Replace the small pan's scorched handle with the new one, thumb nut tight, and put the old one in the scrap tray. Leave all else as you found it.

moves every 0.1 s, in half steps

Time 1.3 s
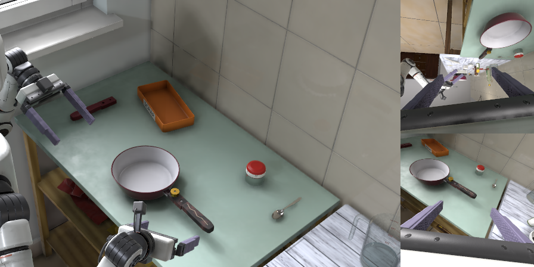C540 R506787491536561571592490462128e438801415 L437770562569548446556512582128e363807611

hold
B502500495
B508500483
B517500466
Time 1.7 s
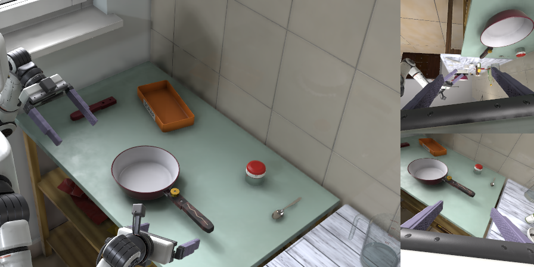C540 R507787487539561569590489459128e437801414 L440770561568548444558512580128e366807611

R501502498 L503502499 B524499451
B529498440
B532498434
R501500498 B532498433
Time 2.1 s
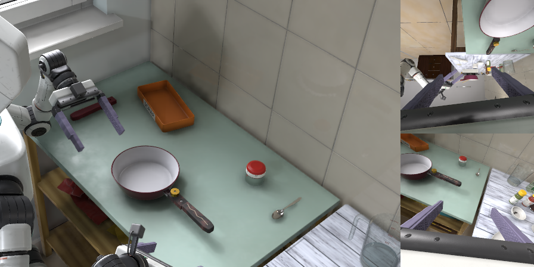C540 R511787468551561561581490443128e429801410 L459770553556548432572512568128e393807616

B530498438
B525499447
B519499459
R499498502 B511499475
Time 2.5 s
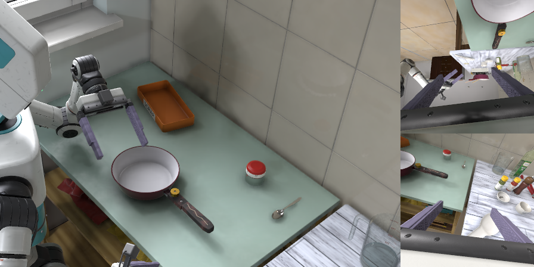C540 R511787453559561553572490431128e421801407 L472770545545548425581512557128e419807617

R501500503
L499498502
hold
hold
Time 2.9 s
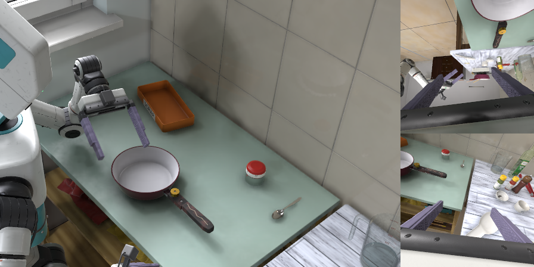C540 R511787452560561553572490431128e420801407 L472770544545548424582512556128e422807616

hold
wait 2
Re511512509
Re519520515
Re522522519
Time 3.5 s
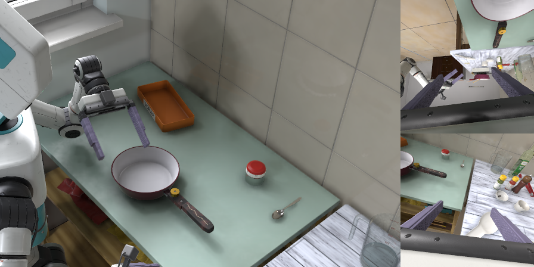C540 R511787452560561553572490431128e422803409 L472770544545548424582512556128e422807616

R500500504500498500460 L502502501502502501460
R501502512500494500460e513504506 L506506501506504501460
R504506524500488500460 L511512501511508501460e512480512
R507508538502482501460 L519518502517512501500e514464526
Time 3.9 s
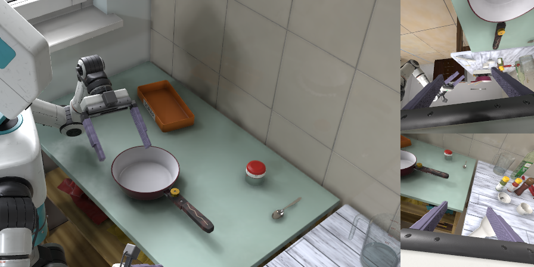C540 R511788455557561555575490434094e426805410 L474772544542551425584510554122e423805618

R509508552501474503466 L527524503524516504460e522452530
R513510563501468503500 L531530505529520504460e526440529
R512514569502464501500 L532534506531520503464e529438522
R512514571504464502500 L534532507531520503500e531440510
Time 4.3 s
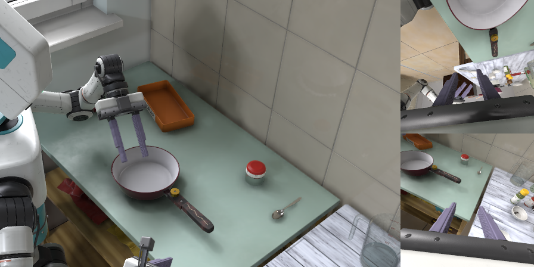C540 R514790468542561567588492453060e433800408 L480778545531567433590502543046e429793623

R510512570504464502500 L534530507531522503500e532434506
R511512569502464501500 L534532507531522503500e533430500
R511512569502464501500 L533532509531520503500e529430498
R511512569502464501500 L533530509531520503500e529432489
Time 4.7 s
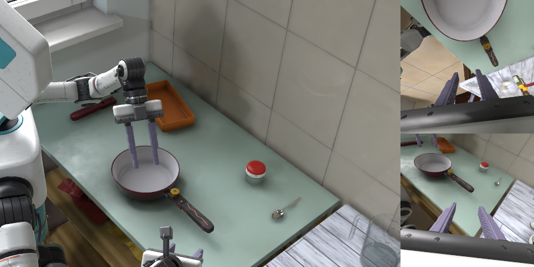C540 R517793483521561577598494479060e443791406 L488785547518583447596497527046e436778623

R511512567502464501500e564454509 L535530509531520503500e528432482
R511510562502466501500e567474526 L533528509530520503500e527438475
R509510561501468503500e572496544 L533528509529520504500e525440470
R510512564501466503500e577514563 L535528509530520503500e527444460
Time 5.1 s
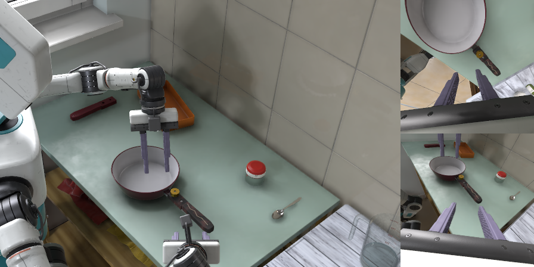C540 R519796497499560580600496505060e458784411 L495791549508593465599495511046e442764618

R512514565501466503500 L535528509531520503500e526448453
R511514567501464503500 L535528509531522503500
R510512566502464501500 L535526509530520503500e521458439
R510512564500466500500 L533522510528518502500
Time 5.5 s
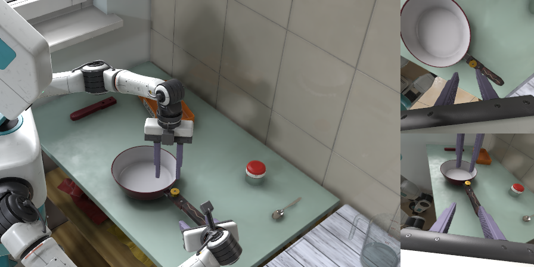C540 R521799511475559577595498532060e475788430 L503797551501599487600498494046e447754605

R511514562499466502500 L526518510523514502500
R513514563499464502500e556470600 L517514506515510500500
R512512560499466502500e548454592 L512506503509520500500
R510510551499472502500e538448581 L505502502503552499500
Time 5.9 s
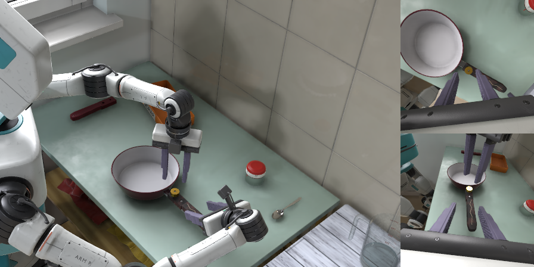C540 R524802525454559567582499557060e488782452 L507800552499600500598500481046e449750596

R509510537498478499500e527454572 L501500498501580498500
R508506526498486499500 L500500500501592498500
R504504515500492500500 L500500500500594500500
R502502505500498500500 L500500500500592500500
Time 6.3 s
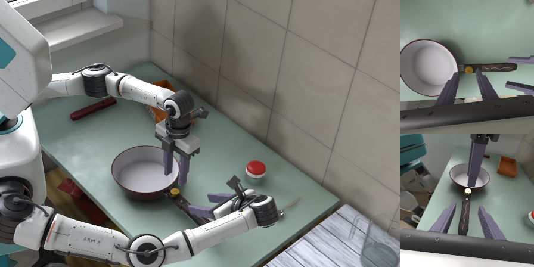C540 R525803531446559560574500567060e492774465 L507800552500600500567500426046e449750596

L501500498500592500500
L500500500500594500500
L500500500500594500500
L500500500500592500500
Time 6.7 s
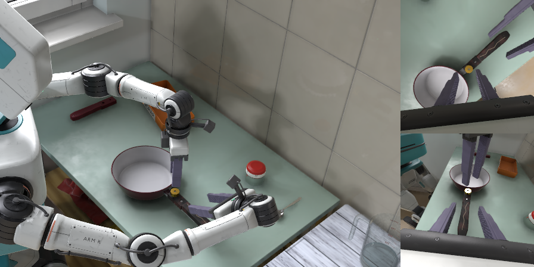C540 R525803531446559560574500567060e492774465 L507800552500600500503500400046e449749596

L500500500500578500500
L500500500500542500500
L500500500500512500500
hold
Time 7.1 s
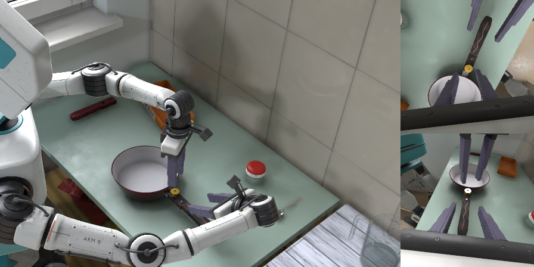C540 R525803531446559560575500567060e492774465 L507800552500600500467500406046e449749596

hold
R497512501500500500492 L500508500500506500496
R495524502 L499520497500512500500
R495538502500502500500 L502536495500520500500
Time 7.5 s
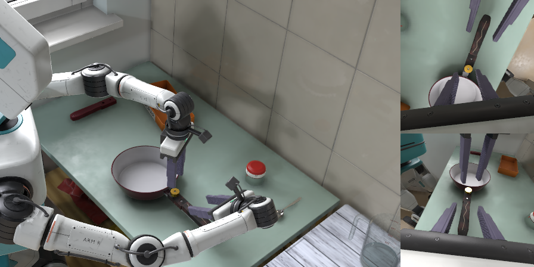C540 R525805532446559560574500567052e492776464 L507802552500600500463500407046e449750597

R492546503 L503546493500524500500
R491544505500502500500 L501548494500518500500
R492536507 L499542497500512500500
R495524506 L500530500
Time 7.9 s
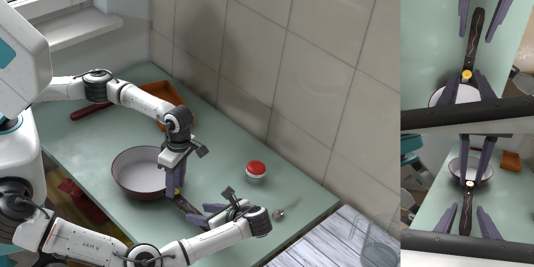C540 R523814533447559561576500566052e490781462 L508812551500600500450500413042e449755597

R498516504 L502520501
R499508502 L500510500
hold
hold
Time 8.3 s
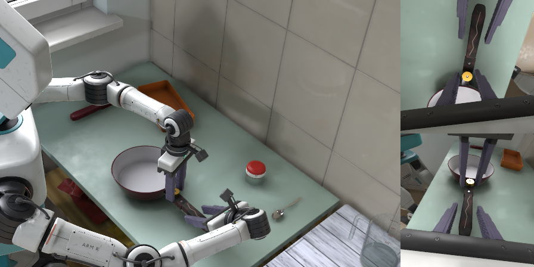C540 R523817533447559561576500566052e490782463 L508815551500600500450500413042e449756597

hold
R500500500500500500460 L500500500500500500460
R500500500500500500460 L500500500500500500460
R500500500500500500460 L500500500500500500460
hold
R500500500500500500467 L500500500500500500475
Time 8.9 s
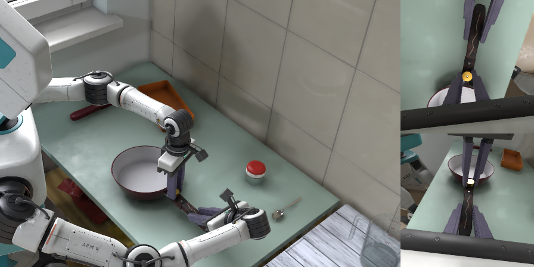C540 R523817533447559561575500566027e490782463 L508815551500600500450500413024e449756597

hold
L500500500500474500500
L500500500500430500500
L500500500500400500500
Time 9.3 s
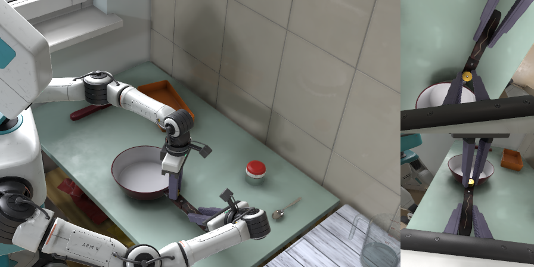C540 R523817533447559561575500566027e490782463 L508815551500600500482500402024e449756597

Re500500500 L500500500500390500500e501510498
L500500500500390500500
L500500500500390500500
L500500500500388500500
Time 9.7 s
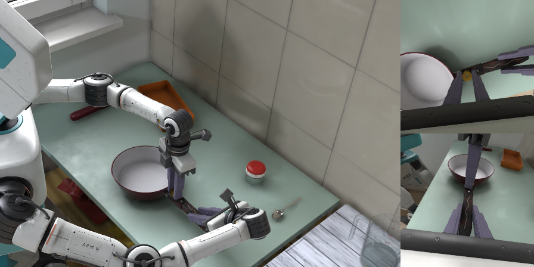C540 R523817533447559561575500566027e490782463 L508815551500600500561500420024e449758597

L500500500500388500500
L500500500500388500500
L500500500500388500500
L500500500500390500500
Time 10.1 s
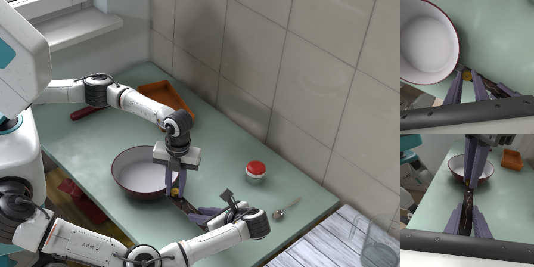C540 R523817533447559561576500566027e489782463 L508815551500600500600500492024e449758597

L500498500500390500500
L500498500500388500500e498510499
L500498500500388500500
L500498500500390500500
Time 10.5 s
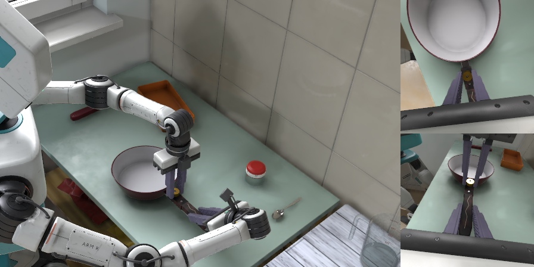C540 R523817533447559561575500566027e489781463 L508815551500600500573500569024e449760596

L500498500500390500500
L500498500500388500500
L500498500500388500500
L500498500500388500500
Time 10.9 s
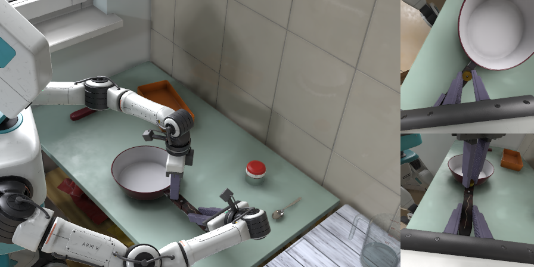C540 R523817533447559561575500566027e489781463 L508815551500600500498500600024e449761596

L500498500500390500500
L500498500500390500500
L500498500500388500500
L500498500500388500500e499498502
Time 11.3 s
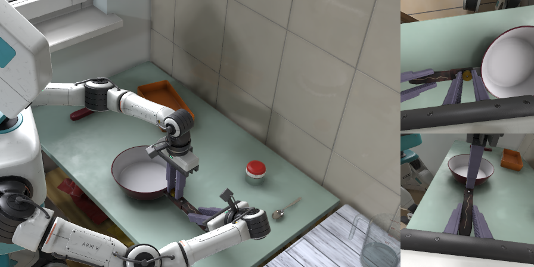C540 R523817533447559561576500566027e489781463 L508815551500600500424500565024e449762595

L500498500500390500500
L500498500500390500500
L500498500500388500500
L498498499500388500500
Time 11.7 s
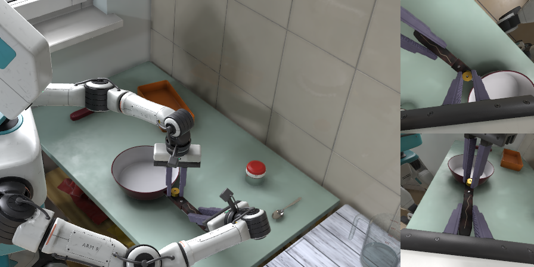C540 R523817533447559561576500566027e490782463 L508815551500600500401500487024e449762595

L498498499500388500500
L500498500500414500512
L500498500500458500500
hold
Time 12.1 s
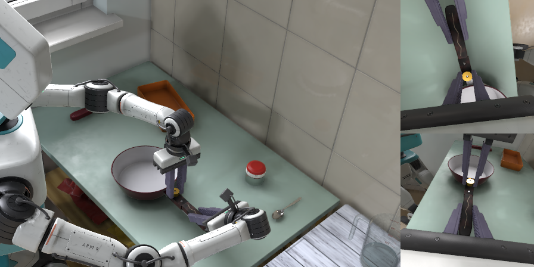C540 R523817533447559561576500566027e490782463 L508815551500600500419500441024e449763595

hold
hold
hold
L500502500500526500500
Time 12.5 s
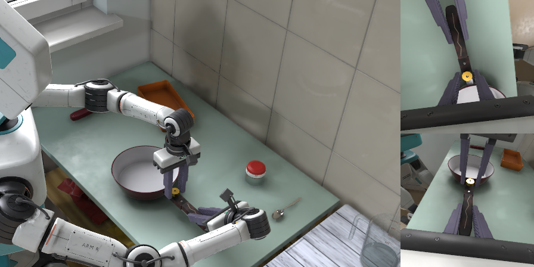C540 R523817533447559561576500566027e490782463 L508814551500600500418500443036e449763595

L500500500500570500500
L500500500500600500500
L500500500500610500500
L500502500500612500500
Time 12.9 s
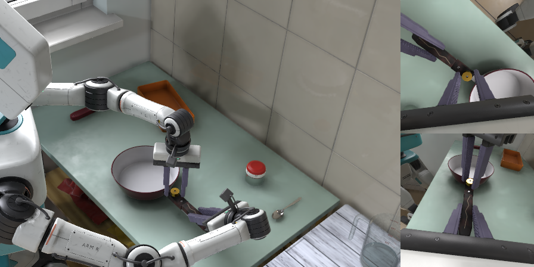C540 R523817533447559561576500566027e490782463 L508814551500600500401500513036e449761595

L500500500500610500500
L500500500500610500500
L500500500500612500500
L502500501500612500500
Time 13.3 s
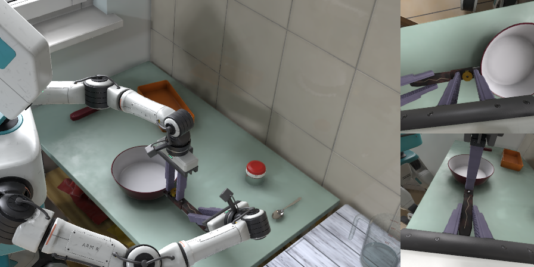C540 R523817533447559561575500566027e490782463 L508815551500600500444500583036e449760596

L500500500500610500500
L500500500498610499500
L500500500498612499500e501500503
L500500500500612500500
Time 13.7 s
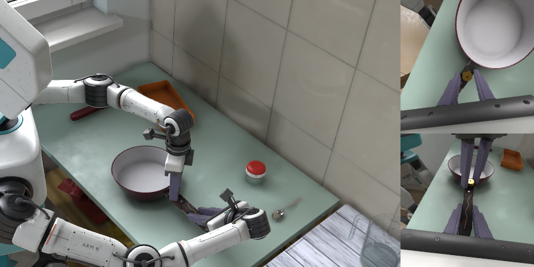C540 R523817533447559561575500566027e490782463 L508815551500600500524500597036e449759597

L500500500500610500500
L500498500500610500500
L500500500500612500500
L500500500500612500500
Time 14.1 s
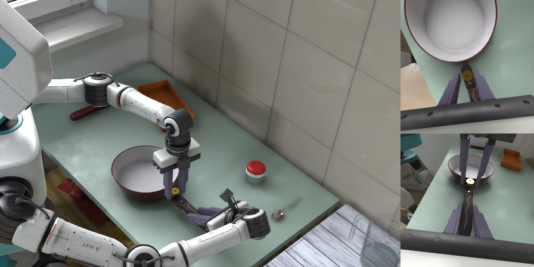C540 R523817533447559561576500566027e490782463 L508815551500600500588500547036e449758597

L500500500500610500500
L500500500500610500500
L500500500500612500500
L500500500500612500500
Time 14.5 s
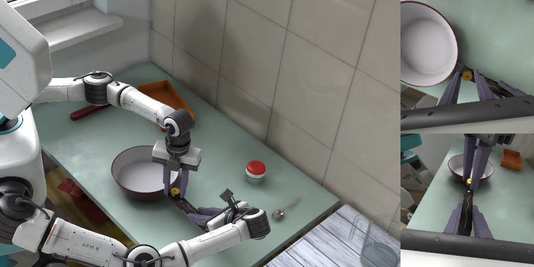C540 R523817533447559561576500566027e490782463 L508814551500600500594500466036e449757597

L500500500500610500500
L500500500500610500500
L500500500500612500500e503506499
L500500500500612500500
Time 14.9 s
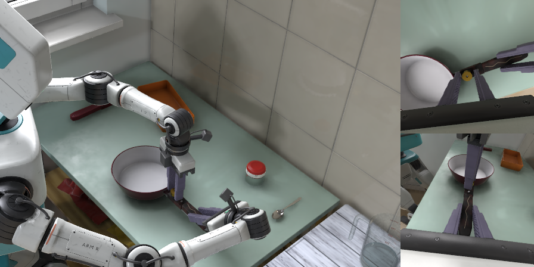C540 R523817533447559561575500566027e490782463 L508815551500600500538500408036e449756597

L500500500500610500500
L500500500500610500500
L500500500500612500500
L500500500500586500500
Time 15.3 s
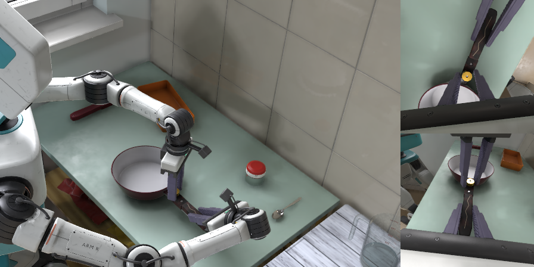C540 R523817533447559561575500566027e489782463 L508814551500600499459500409036e449756597

L500500500500542500500
L500500500
hold
L500500500500500500464
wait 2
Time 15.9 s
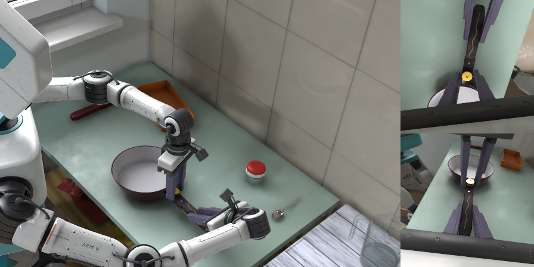C540 R523817533447559561576500566027e489782463 L508814551500600499450499414036e449756597

hold
hold
hold
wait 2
L500500500502452501500
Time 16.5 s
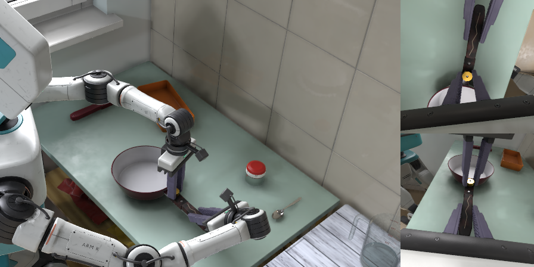C540 R523817533447559561575500566027e489782463 L508814551500600499450499414025e449756597

L500500500502406501500
L500500500500390500500
L500500500500390500500
L500500500502390501500
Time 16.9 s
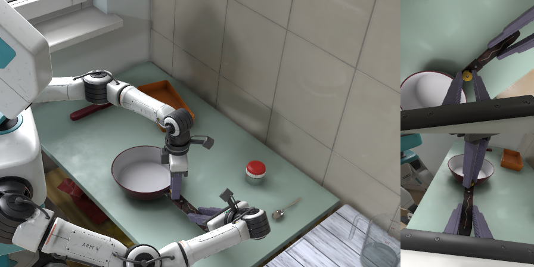C540 R523817533447559561575500566027e489782463 L508814551500600500523500403025e449756597

L500500500502388501500
L500498500500388500500
L500498500500388500500e500510500
L500500500500390500500
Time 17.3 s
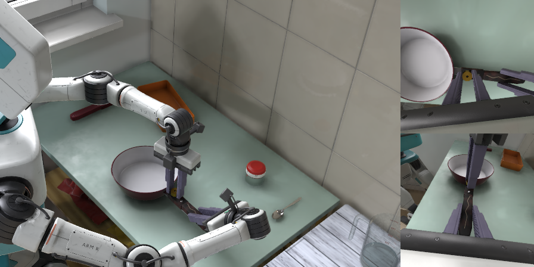C540 R523817533447559561576500566027e490782463 L508814551501600500588499452025e449757597

L498500499499390502500
L498500499499388502500
L498500499499388502500
L500500500499388502500
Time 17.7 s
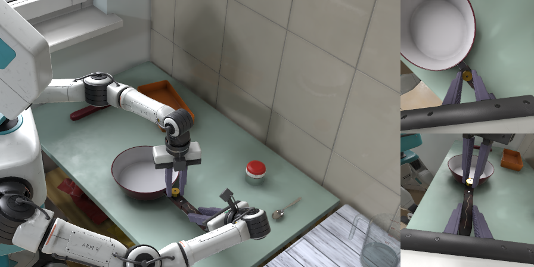C540 R523817533447559561576500566027e490782463 L508814551501600500594499533025e449758597

L500500500499390502500
L498500499499390502500
L498500499497388501500
L498500499498388499500
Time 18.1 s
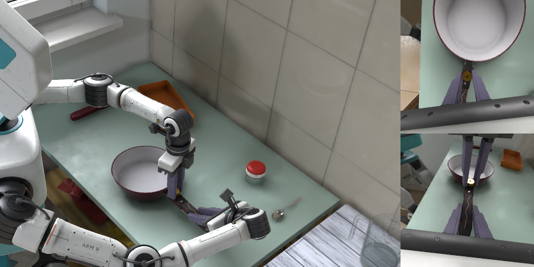C540 R523817533447559561575500566027e490782463 L508814551500600501539499592025e449758596

L500500500498388499500
L500500500498388499500e500512500
L500500500498390499500
L500498500498390499500
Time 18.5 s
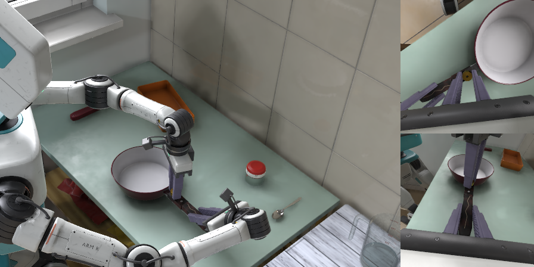C540 R523817533447559561575500566027e489782463 L508814551500600501457499590025e449760596

L500500500498388499500
L502498501498388499500
L502498501500390500500
L500498500500390500500
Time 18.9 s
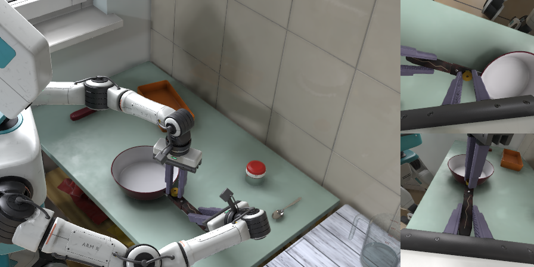C540 R523817533447559561575500566027e489782463 L508814551499600500404499529025e449760595

L500498500501388498500
L500498500501388498500
L500498500500396500511e500514496
L500498500500436500500
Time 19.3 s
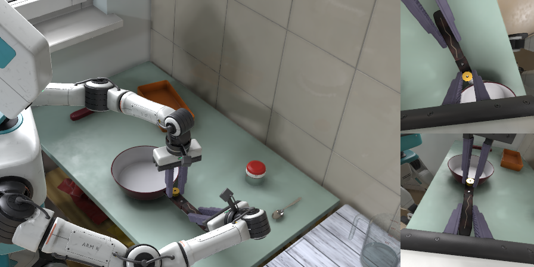C540 R523817533447559561575500566027e490782463 L508814551499600500414499450025e449762595

L500498500501478498500
hold
hold
hold
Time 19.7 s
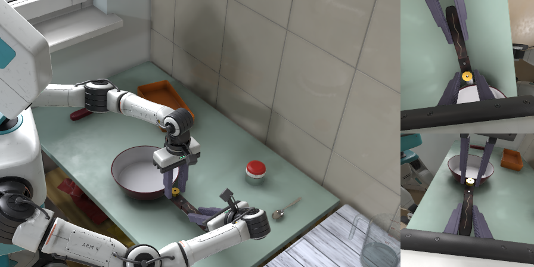C540 R523817533447559561576500566027e490782463 L508814551500600500419500441036e449763595

L500502500500508500500
L500502500500546500500
L500500500500588500500
L500498500500606500500
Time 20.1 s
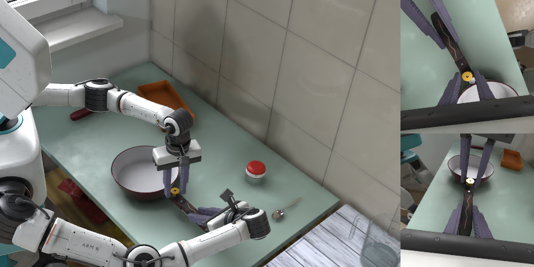C540 R523817533447559561576500566027e490782463 L508814551500600500404500472036e449762595

L500500500500610500500
L500502500500612500500
L500500500500612500500
L500500500500610500500
